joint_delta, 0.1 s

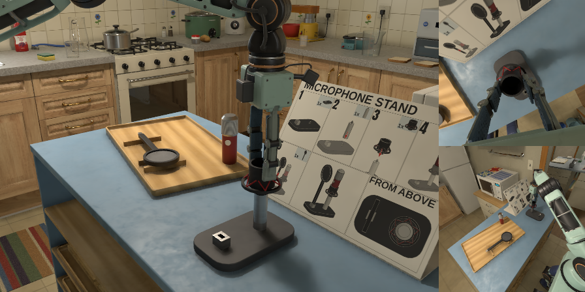R joints 25 61 -42 53 37 77 141, 521 -438 161, 0 0 -100, -31 -95 0, 49. Torso joints 430. Base. Camera 8 -957 490, 57 73 -37, 79 -62 0

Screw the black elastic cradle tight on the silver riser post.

R486510465501528507720491 B500500500
